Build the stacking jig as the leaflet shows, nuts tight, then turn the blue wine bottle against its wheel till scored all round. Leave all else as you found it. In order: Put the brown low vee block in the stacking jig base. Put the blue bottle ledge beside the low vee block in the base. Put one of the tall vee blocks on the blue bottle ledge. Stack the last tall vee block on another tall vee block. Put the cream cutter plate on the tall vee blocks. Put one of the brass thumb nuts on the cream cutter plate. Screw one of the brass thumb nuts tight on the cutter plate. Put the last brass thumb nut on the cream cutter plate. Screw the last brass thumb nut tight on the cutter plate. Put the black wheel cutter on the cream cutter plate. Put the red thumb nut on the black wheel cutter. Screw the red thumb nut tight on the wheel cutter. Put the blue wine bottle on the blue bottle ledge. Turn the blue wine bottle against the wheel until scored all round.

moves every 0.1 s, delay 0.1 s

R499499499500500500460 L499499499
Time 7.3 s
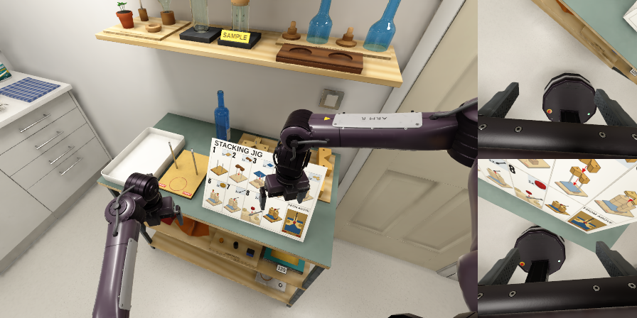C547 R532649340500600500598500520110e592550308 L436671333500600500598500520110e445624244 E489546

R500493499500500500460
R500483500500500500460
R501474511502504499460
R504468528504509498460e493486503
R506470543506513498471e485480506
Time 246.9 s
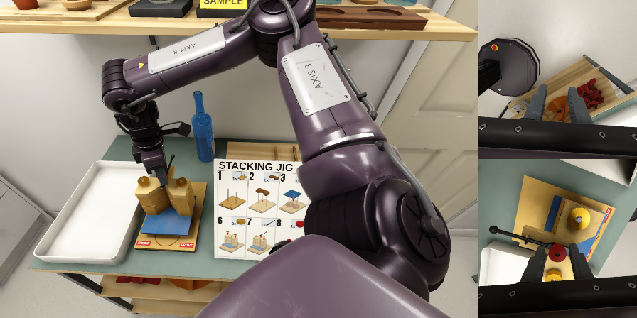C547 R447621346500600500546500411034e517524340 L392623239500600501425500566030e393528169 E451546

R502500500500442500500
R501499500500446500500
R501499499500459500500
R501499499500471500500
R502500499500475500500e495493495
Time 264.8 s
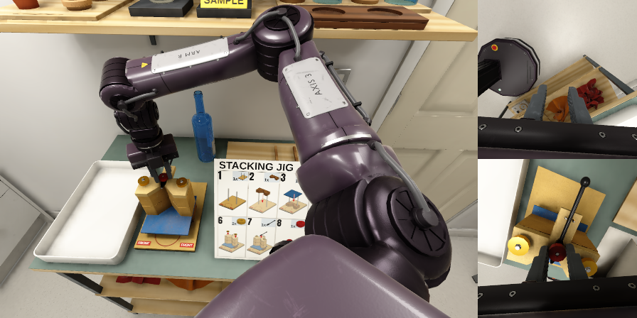C547 R447621346500600500593500537024e519532344 L392623239500600501425500566030e393528169 E451546

hold
R502500500500501500518
hold
hold
hold
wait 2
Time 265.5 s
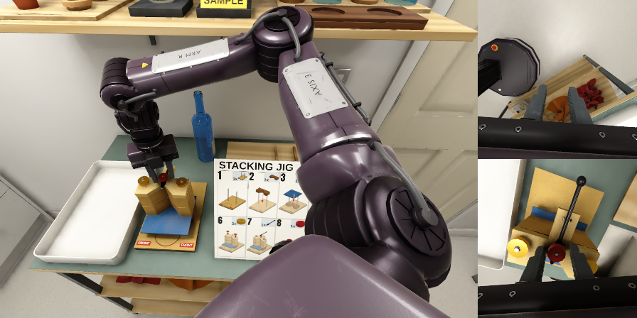C547 R447621346500600500594500535041e519532344 L392623239500600501425500566030e393528169 E451546

R501499499
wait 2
R501493499
R502484499
R507473502502492502500e509480495
R515463505505481504500e524474495
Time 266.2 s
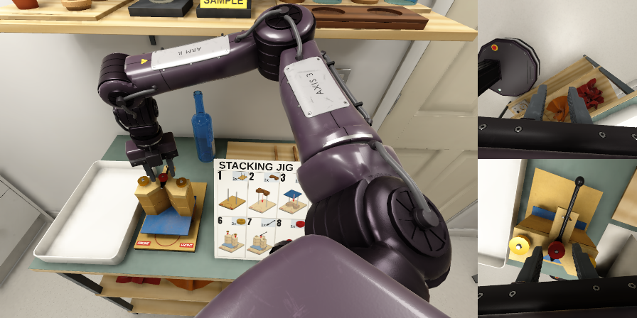C547 R447618346500600500594500535042e519531343 L392623239500600501425500566030e393528169 E451546

R521464508508470505500e534481497
R522475512511461506500e539492499
R518486515514457505500e537499499
R512493516516456504500e532503499
R508496515517457502500e529510501
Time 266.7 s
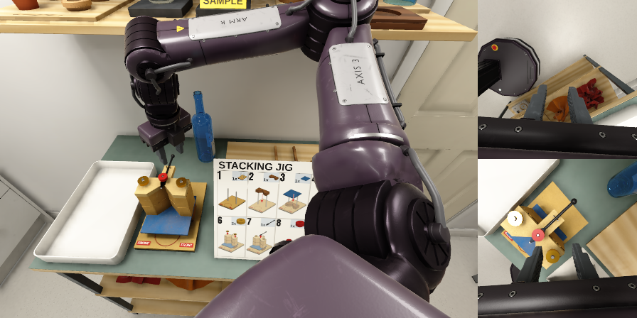C547 R456603351486598513558497582042e538523342 L392623239500600501425500566030e392528169 E451546

R507496515519457501500e528512500
R508496515521458499500e529511498
R509495514523459498500e529517498
R508495514525460496500e529525499
R508495515526461495500
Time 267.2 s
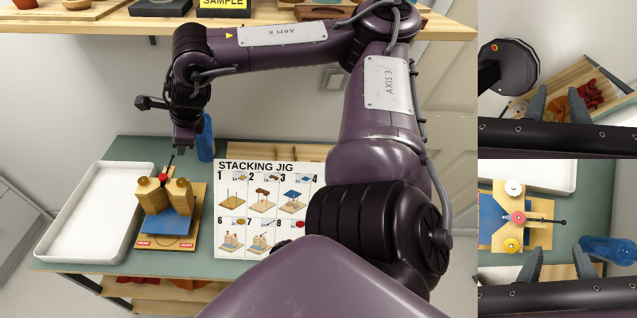C547 R460602360468590530482463591042e556530341 L392623239500600501425500566030e392528169 E451546

R508495515528462493500
R508494515530463492500
R509494514530465491500
R509494514531467490500
R509494514533468488500
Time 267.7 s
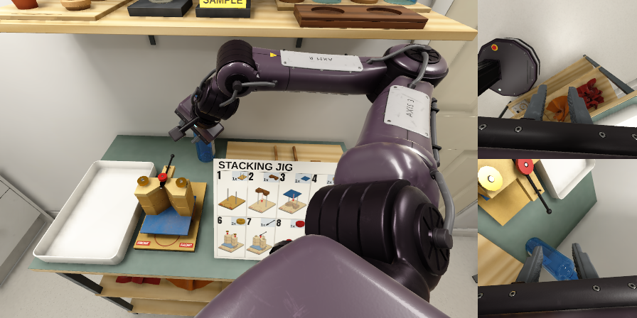C547 R464599369451575545429436529042e572545337 L392623239500600501425500566030e392528169 E451546

R508495513534470487500
R509494517534473487500e524520480
R512494524534476487500e523511478
R517496532532478487500e520505478
R520496542529482488500e514501484 Le499503501
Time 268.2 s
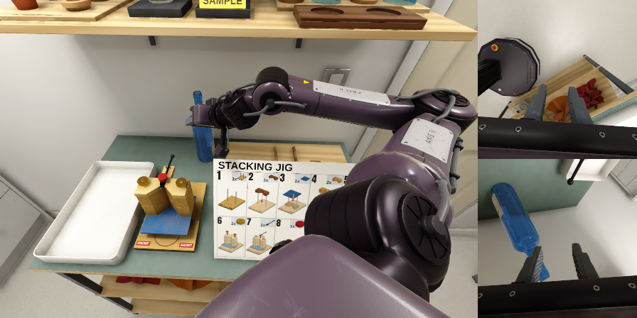C547 R469596379439555557421462452042e587558326 L392623239500600501425500566030e392528169 E451546

R520496546524487490500e508499492
R516498538517491493500
R510496525511494496500
R505499510506497498500
hold
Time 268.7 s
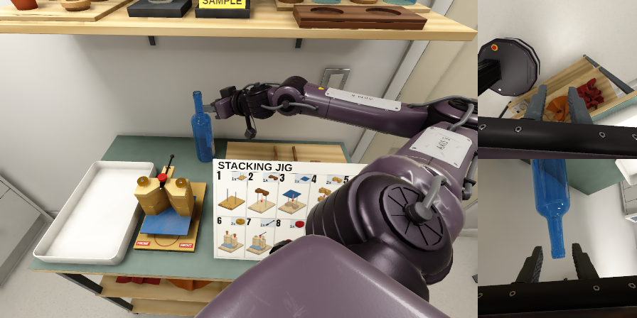C547 R477595400433543561432498427042e591559321 L392623239500600501425500566030e392528169 E451546

R501499497
hold
R498500500500500500518
R491504506
R484509512
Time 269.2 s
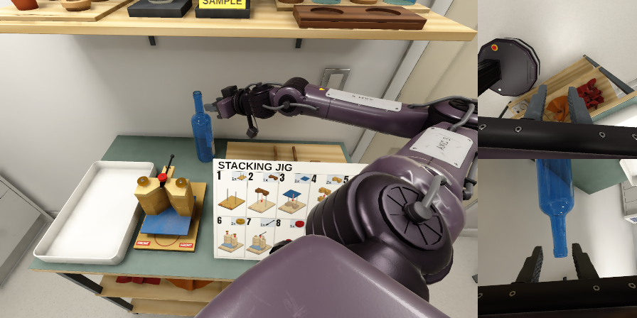C547 R478595401433542561432500426042e591559322 L392623239500600501425500566030e392528169 E451546

R477513517
R473515521
R473515521
R478512517500501500500
R485508511
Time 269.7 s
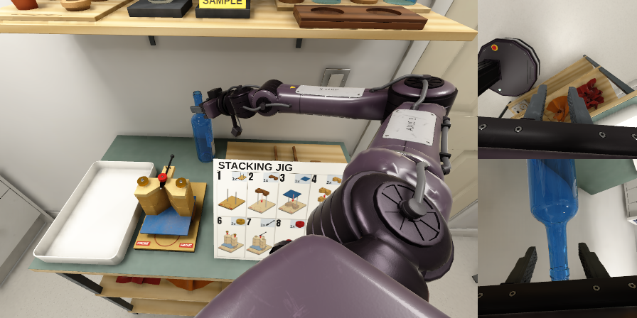C547 R465603411433542561433500426060e578554334 L392623239500600501425500566030e392528169 E451546

R492504506500500500500
hold
hold
hold
hold
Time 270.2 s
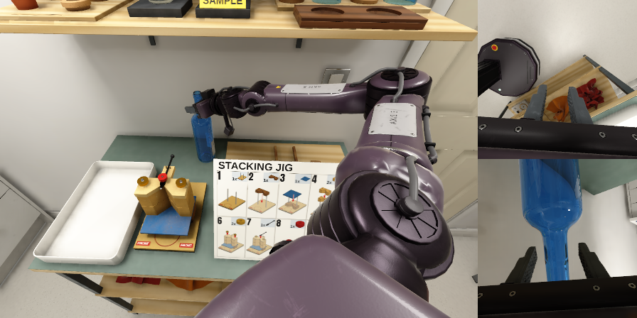C547 R461606415433542561432500426060e572553338 L392623239500600501425500566030e392528169 E451546

hold
hold
R499499498
R499498498
hold
hold
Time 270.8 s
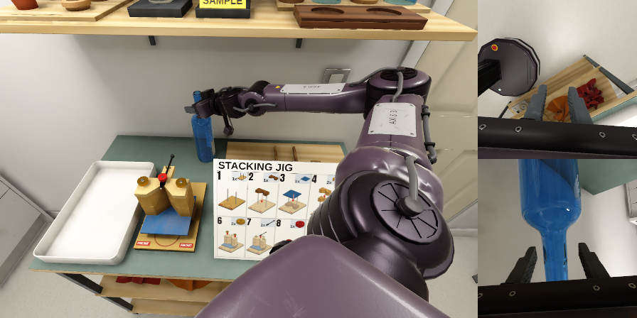C547 R460605415433542561432500426060e572553338 L392623239500600501425500566030e392528169 E451546

hold
R500499498500500500460 L500500499500500500470
R500499498500500500460
R500499499500500500460
hold
R501499498500500500470
hold
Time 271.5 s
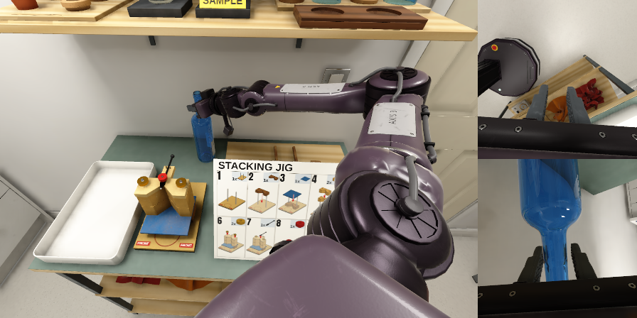C547 R460605415433543561432500427032e572553338 L392623239500600500425500566019e392528169 E451546

hold
R500499498
R500496498
R500489498
R499479499
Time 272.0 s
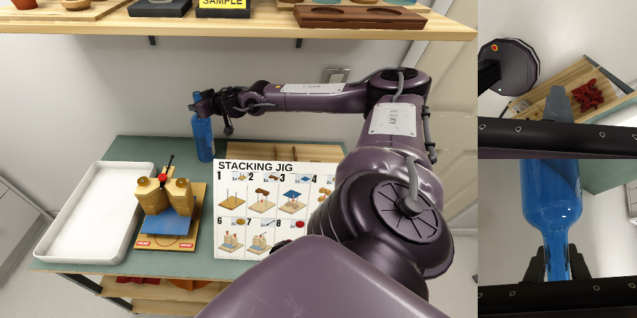C547 R461605414434543561432500426030e572553338 L392623239500600500425500566000e392528169 E451546

R498466499
R493462495 L501499497
R481466489501502500500
R468475484500503500500e476488512
R458486481500503501500e467486516
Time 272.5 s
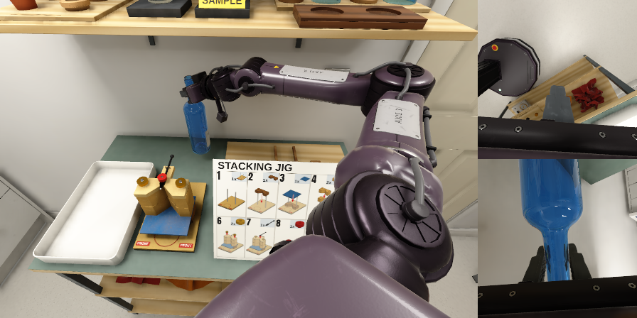C547 R454590412435543562431500428030e571551338 L392623239500600500425500566000e391528169 E451546

R454495479501503501500
R453499477500503500500
R454497476500504500500
R455496475500504500500
R456498473500503500500
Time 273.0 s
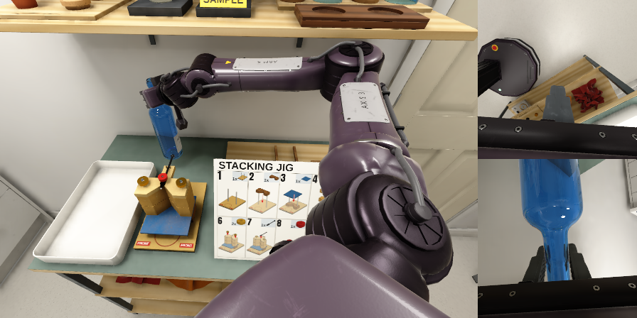C547 R430588401439543567426500432030e551545345 L392623239500600500425500566000e392528168 E451546

R458497470500504500500e449492503
R464498464500504500500e452493500
R474497457500504500500e459497498
R485498451500504500500e465500497
R493497448500504500500
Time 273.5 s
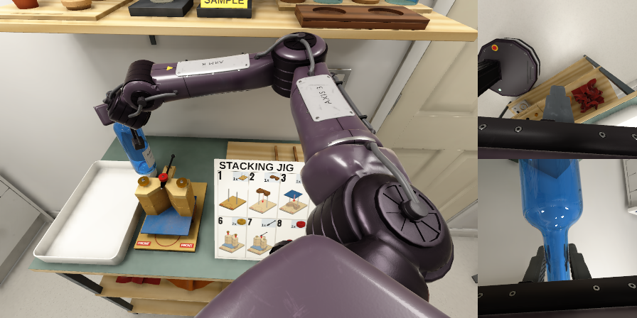C547 R411589382444543571422500438030e528542347 L393623239500600500425500566000e393528168 E451546

R498498447500504500500 L505501502502499500500
R500498448500504500500 L512505511506495500500
R499499449500503500500e459503488 L520508521510491501500
R498499453500503500500e457487482 L527511528513489500500e494519503
R499498455500503501500e456456470 L531513532516487499500
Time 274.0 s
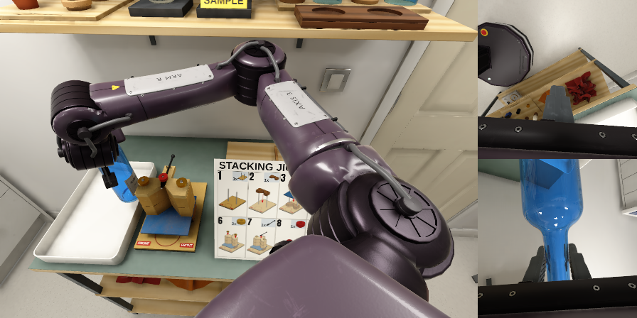C547 R408589354448543574418500443030e509544343 L399626246499599511419493558000e392530169 E451546

R504498454500503500500e455429451 L535515536518485499500
R512497453501505499500e458425434 L539515541520484498500
R525497457501506499500e469439431 L542515543522484496500
R535498463501505499500e483453437 L543515544523485494500
R545499475500505499500e496463449 L543515545522485493500
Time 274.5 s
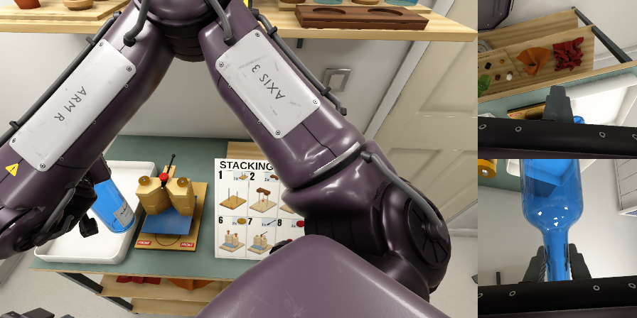C547 R414588330452542577415499448030e488513317 L418635268496589545406482527000e388540176 E451546

R552500487500505500500e506468459 L543516546522485492500
R552500500500504500500e512472466 L542515545522487491500
R548501509500504499500e514476469 L541514543522488491500
R536502513e512483475 L534511535519489492500e508553523
R522502514500502499500e508492489 L526509525515492493500e510545517
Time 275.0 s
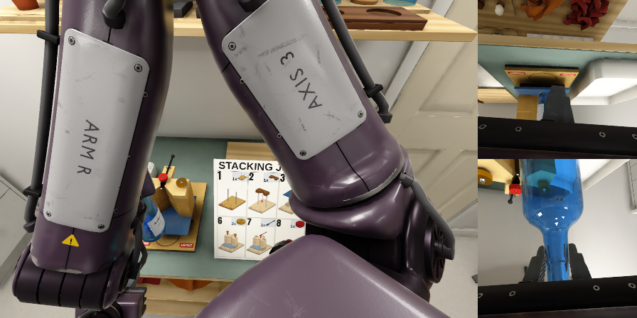C547 R438589327457542580412499453030e491495293 L440644291493566574400494497000e386561194 E451546

R510501510e504498500 L515506515510496495500
R504500504 L506502507
R502499500 L502500502502500500500
hold
hold
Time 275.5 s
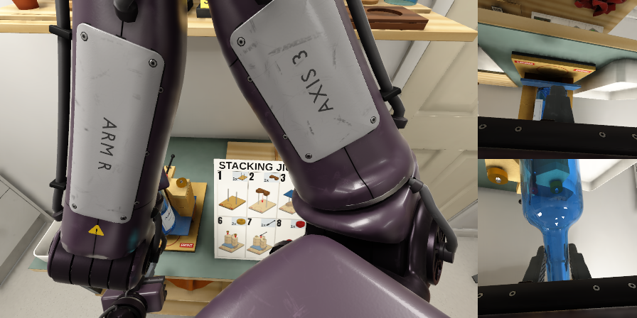C547 R442590330459543580411500454030e494492290 L445646297492558581400500490000e389574200 E451546

hold
hold
hold
R502499500 L500500500
hold
hold
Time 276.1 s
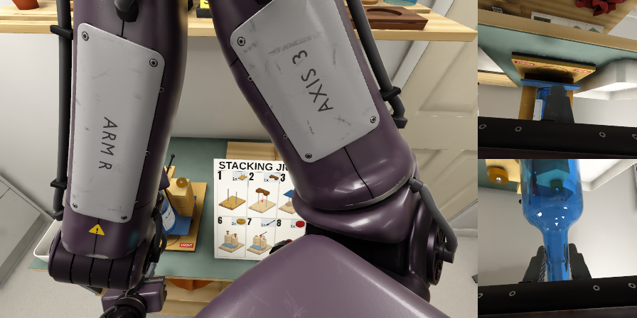C547 R442590331459543580411500454030e494492290 L445646297492558581400500491000e389574200 E451546

R502498500
R502499501
R502500503
R502501506
R503501507
R503502506
